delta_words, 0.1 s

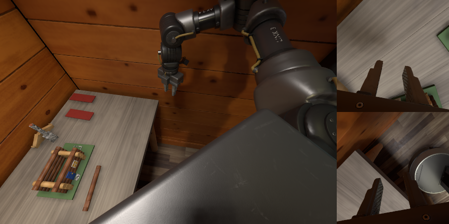R 9 494 475, 0 100 0, 78 0 -62, 36. L -639 556 -69, 0 100 0, 88 0 48, 35. Base. Camera 1501, 0 82 57, 100 0 0

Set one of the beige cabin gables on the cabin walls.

R right 0 L left 17 down 3 near 53 ccw 10 B500500500
